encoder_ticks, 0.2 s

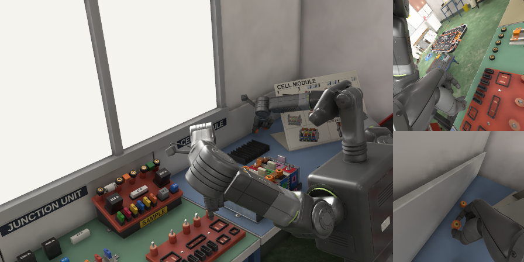R joints 117 34 -122 62 68 -69 123, 730 -386 889, 41 7 -91, 18 -98 0, 10, tips 15 29 124, 16 65 125, 7 45 63, -10 42 57, -22 41 51. L joints 165 46 -143 114 133 -115 -170, 328 330 1005, 0 0 -100, 83 -56 0, 20, tips 15 -22 124, 15 -71 126, 7 -43 74, -10 -40 66, -22 -39 59. Torso joints 173. Base. Camera -412 1020 1724, 68 -61 -41, -69 -72 -8
3382,2435,665,2752,2827,1259,3445,10,15,29,124,16,65,125,7,45,63,-10,42,57,-22,41,51,3923,2577,426,3340,3564,737,110,20,15,-22,124,15,-71,126,7,-43,74,-10,-40,66,-22,-39,59,173,0,0,2048

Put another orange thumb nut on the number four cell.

3415,2472,677,2859,2807,1271,3425,0,17,41,121,17,54,122,7,45,62,-10,42,56,-21,41,51,3923,2577,426,3340,3564,737,110,20,15,-22,124,15,-72,126,7,-43,74,-10,-40,66,-21,-39,59,174,0,0,2048
